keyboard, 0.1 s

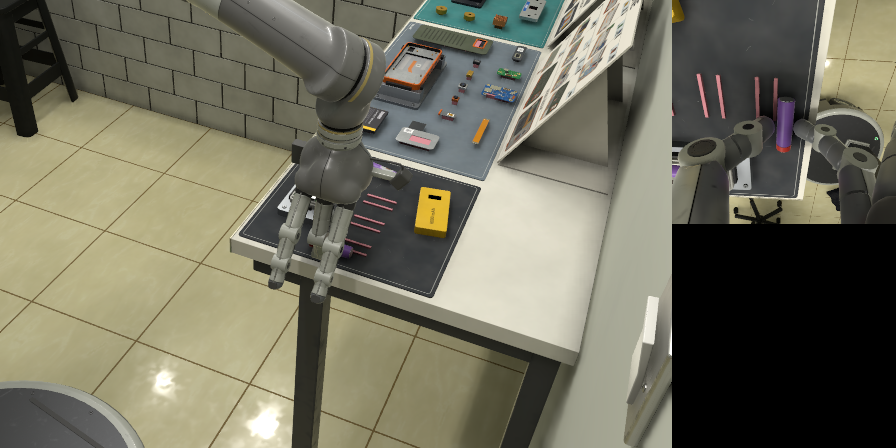R 42 727 851, 1 100 1, -38 2 -93, 21, tips 0 -23 176, 30 122 160, 0 21 178, -30 124 157. Camera 751, 4 63 77, 100 -7 0

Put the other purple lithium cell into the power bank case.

> x1 thumb 0 2 0 middle 0 -2 0
